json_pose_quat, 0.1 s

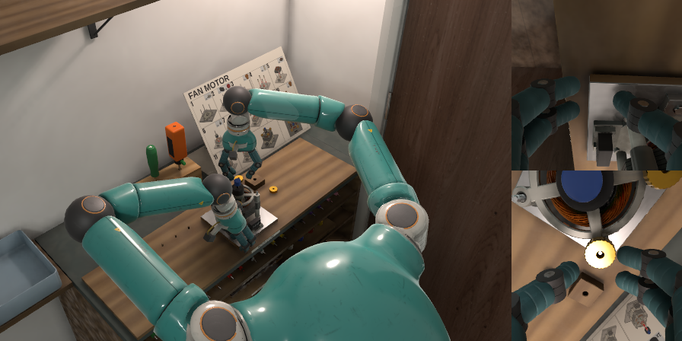R 558 -124 134, -1 0 -100, 67 74 -1, 30, tips 0 -23 145, 12 24 147, -12 23 147. L 424 -30 42, 8 -28 -96, 98 19 3, 27, tips 0 22 145, 12 -21 146, -12 -22 146. Base. Camera -371 440 1046, 64 -42 -64, -56 -83 -1
{"right": {"position": [0.558, -0.124, 0.134], "rotation": [0.002, -0.360, -0.933, 0.003], "gripper": 0.030, "thumb": [0.000, -0.023, 0.145], "index": [0.012, 0.024, 0.147], "middle": [-0.012, 0.023, 0.147]}, "left": {"position": [0.424, -0.030, 0.042], "rotation": [0.120, 0.632, 0.761, -0.083], "gripper": 0.027, "thumb": [0.000, 0.022, 0.145], "index": [0.012, -0.021, 0.146], "middle": [-0.012, -0.022, 0.146]}, "base": [0.000, 0.000, 0.000]}

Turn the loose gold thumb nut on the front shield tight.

{"right": {"position": [0.559, -0.097, 0.133], "gripper": 0.028, "thumb": [0.000, -0.023, 0.146], "index": [0.012, 0.021, 0.146], "middle": [-0.012, 0.021, 0.147]}, "left": {"position": [0.422, -0.028, 0.030], "rotation": [0.106, 0.631, 0.763, -0.089], "gripper": 0.031, "thumb": [0.000, 0.027, 0.148], "middle": [-0.012, -0.021, 0.146]}}
